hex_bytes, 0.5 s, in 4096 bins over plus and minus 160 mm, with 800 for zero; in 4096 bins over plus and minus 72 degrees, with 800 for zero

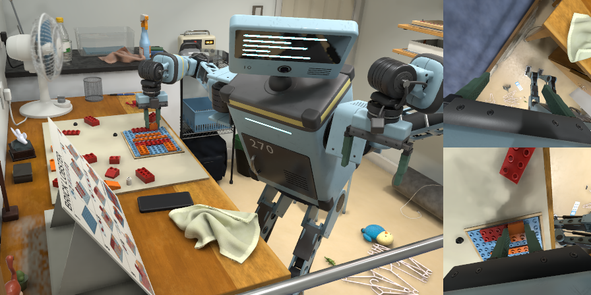R -237 606 1486, 0 100 0, 92 0 39, 30. L 348 418 813, 0 100 0, -76 0 65, 110. Base. Camera 645, 2 42 91, 100 -5 0

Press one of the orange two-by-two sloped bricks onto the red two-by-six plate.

7FB7FF8007FB7FF7FD964800800800800800800000800800800
